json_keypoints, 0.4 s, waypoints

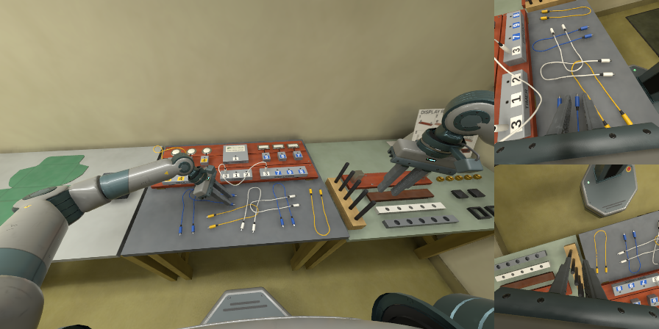R 395 -468 262, 0 0 -100, 42 91 0, 26. L 531 46 49, -10 -56 -82, -99 16 1, 26. Base. Camera 134 -8 686, 69 -5 -73, -8 -100 0
{"right": {"points": [394.4, -467.7, 382.2, 384.9, -488.5, 262.2, 404.5, -446.5, 262.3]}, "left": {"points": [542.1, 112.8, 147.6, 508.1, 49.5, 48.8, 553.1, 42.3, 48.4]}, "base": [0.0, 0.0, 0.000]}

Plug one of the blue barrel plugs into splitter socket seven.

{"right": {"points": [394.5, -467.6, 382.2, 385.0, -488.5, 262.1, 404.6, -446.4, 262.2]}, "left": {"points": [554.3, 130.6, 102.1, 510.7, 54.2, 17.4, 554.7, 42.4, 17.6]}, "base": [0.0, -0.1, 0.000]}
